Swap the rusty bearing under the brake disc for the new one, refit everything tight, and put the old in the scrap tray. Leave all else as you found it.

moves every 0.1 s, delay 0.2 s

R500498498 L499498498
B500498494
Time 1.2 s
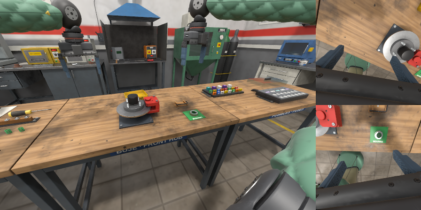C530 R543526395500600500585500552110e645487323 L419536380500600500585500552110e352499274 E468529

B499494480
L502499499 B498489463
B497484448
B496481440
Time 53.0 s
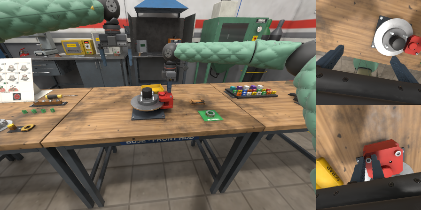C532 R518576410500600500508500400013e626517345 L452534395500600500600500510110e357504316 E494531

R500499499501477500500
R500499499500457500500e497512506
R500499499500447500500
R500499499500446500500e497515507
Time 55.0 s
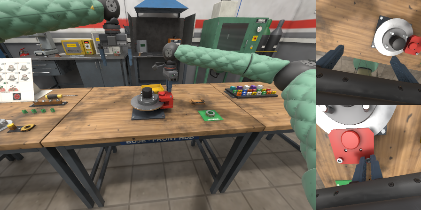C532 R518576410500600500464500593012e628534349 L452534395500600500600500510110e357504316 E494531

R500499499501445500500e496510504
R500499499500444500500
R500499499500444500500e495507504
R500499499500444500500
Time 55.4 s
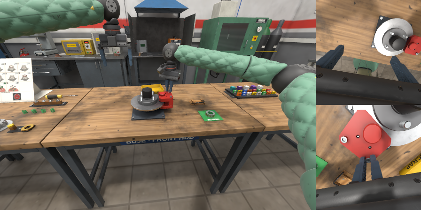C532 R518576410500600500408500539012e628537350 L452534395500600500600500510110e357504316 E494531

R500499499501446500500
R500499499500449500500e496509504
R500499499500466500500
hold
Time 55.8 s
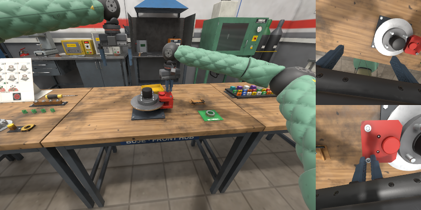C532 R518576410500600500408500461012e627539351 L452534395500600500600500510110e357504316 E494531

hold
hold
R500499499500500500510
R500499499500500500508
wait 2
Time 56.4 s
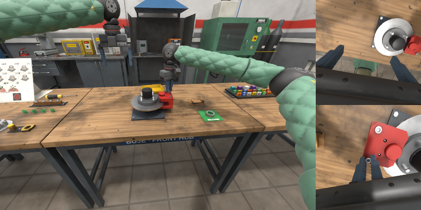C532 R518576410500600500418500443012e627540351 L452535395500600500600500510110e357504316 E494531

R500498499500503500500
R500498499500522500500
R500498499501543500500e496499502
R500498499501554500500
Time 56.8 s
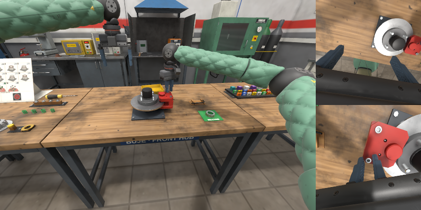C532 R518576410500600500417500445020e627540351 L452535395500600500600500510110e357504316 E494531

R500498498500556500500e497496501
R500498499500555500500
R500498499500556500500e497496501
R499499499500555500500
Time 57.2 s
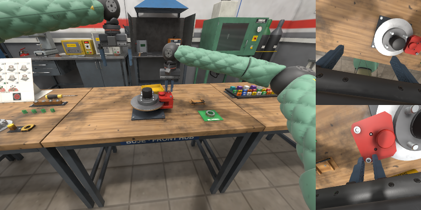C532 R518576410500600500401500510020e628538350 L452534395500600500600500510110e357504316 E494531

R500499499500555500500e497496501
R500499499500556500500
R500497499500555500500e496494501
R499498499500554500500
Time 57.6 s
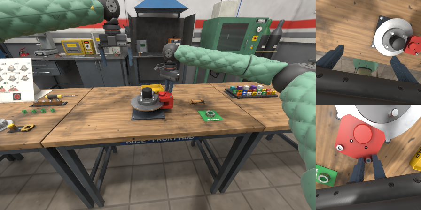C532 R518576410500600500439500579020e628535350 L452534395500600500600500510110e357504316 E494531

R500498499500555500500e495496502
R500499499500556500500
R500498499500555500500e496494501
R500499498500555500500
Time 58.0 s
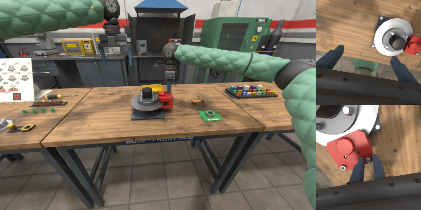C532 R518576411500600500515500599020e628532349 L452534395500600500600500510110e357504316 E494531

R500498498500556500500e495493501
R500499499500555500500
R500498499500555500500
R500499499500556500500e495493501
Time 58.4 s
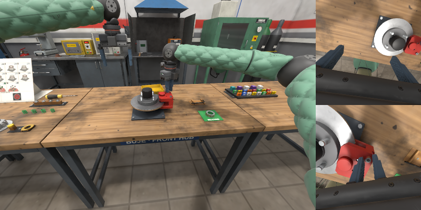C532 R518576410500600500582500558020e628528348 L452534395500600500600500510110e357504316 E494531

R500498499500556500500
R500497499500554500500
R500499499500554500500e494495502
R500498499500555500500
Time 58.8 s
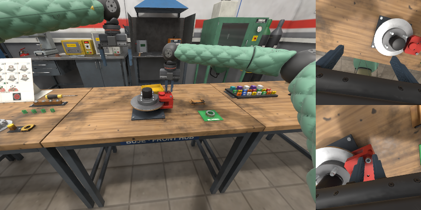C532 R518576410500600500598500481020e627524347 L452534395500600500600500510110e357504316 E494531

R500498499500556500500e493491501
R500499499500556500500
R500498499501552500500
R500498499501533500500
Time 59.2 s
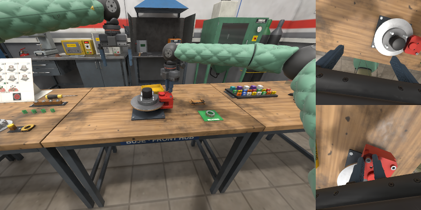C532 R518576410500600500555500416020e627520346 L452534395500600500600500510110e357504316 E494531

R500498499500513500500
hold
R500499499500500500480
hold
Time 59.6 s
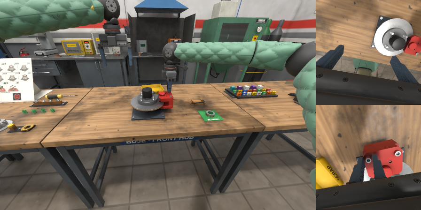C532 R518576411500600500508500400020e627518346 L452534395500600500600500510110e357504316 E494531

hold
hold
R500498499500496500500e495500503
R500498499500477500500e495505505
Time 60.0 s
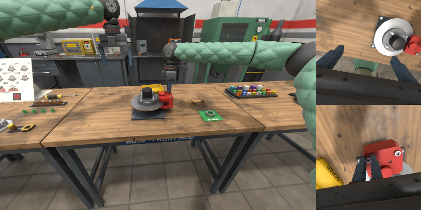C532 R518576410500600500508500400012e627518346 L452534395500600500600500510110e357504316 E494531

R500498499500457500500
R500498499500447500500e497515507
R500498499500445500500
R500498499500444500500e497513506
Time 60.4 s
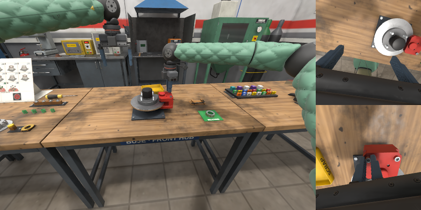C532 R518576410500600500538500408012e627519346 L452534395500600500600500510110e357504316 E494531

R500498499500444500500
R500498499500445500500e496512506
R500498499500446500500
R500498499500445500500e496513506
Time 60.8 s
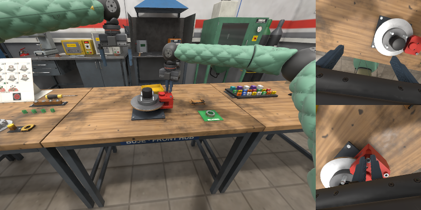C532 R518576410500600500593500464012e627524347 L452534395500600500600500510110e357504316 E494531

R500498499500445500500
R500498499500444500500e497512505
R500498499500444500500
R500498499500444500500e496511505
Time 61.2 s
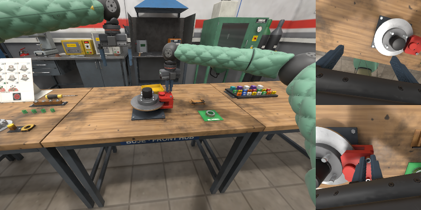C532 R518576410500600500591500542012e628528348 L452534395500600500600500510110e357504316 E494531

R500498499500445500500
R500498499500444500500e496511505
R500498499500445500500
R500498499500444500500e495509505
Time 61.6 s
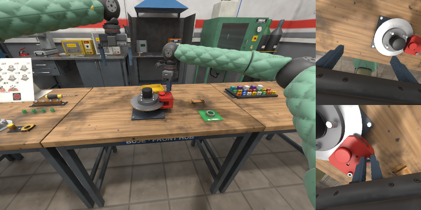C532 R518576410500600500533500594012e628531349 L452534395500600500600500510110e357504316 E494531

R500498499500444500500
R500498499500445500500e497511504
R500498499500446500500
R500498499500446500500e496509504
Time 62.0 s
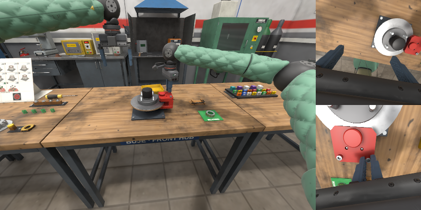C532 R518576410500600500454500589012e628535350 L452534395500600500600500510110e357504316 E494531

R500498499500444500500
R500498499500445500500e495507504
R500498499500444500500
R500498499500445500500
